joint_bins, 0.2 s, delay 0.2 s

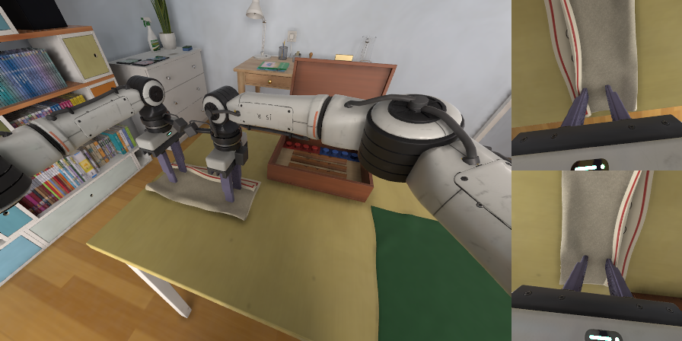R joints 96 -8 -103 51 -78 83 -12, 528 64 14, 1 0 -100, 94 -34 1, 40. L joints 83 29 -78 58 80 -94 -82, 605 249 14, 1 -1 -100, -94 34 -1, 39. Torso joints 215. Base. Head 0 42. Camera 152 -1 431, 75 0 -67, 0 -100 0

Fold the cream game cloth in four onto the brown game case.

128 127 127 127 127 128 128 95 128 126 128 124 128 128 126 96 128 128 128 128 128 128
